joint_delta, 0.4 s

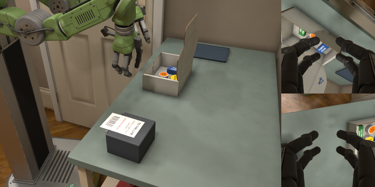R joints 6 -22 92 47 85 -159 1, 477 -179 166, 1 24 -97, 36 91 22, 34, tips 19 -26 147, 18 25 147, -18 25 147, -18 -25 147. L joints -5 -43 88 71 47 -114 -29, 494 120 143, 37 -20 -91, -22 93 -30, 29, tips 19 21 147, 18 -24 146, -18 -24 147, -18 25 146. Torso joints 751. Base. Camera 621 -980 597, -11 83 -55, 99 13 0

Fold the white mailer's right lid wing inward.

R585704427252589605624509t500496500i500505500m500505500r500495500 L486542481477492501489484t500490500i500508500m500508500r500493500 T502 B500500500
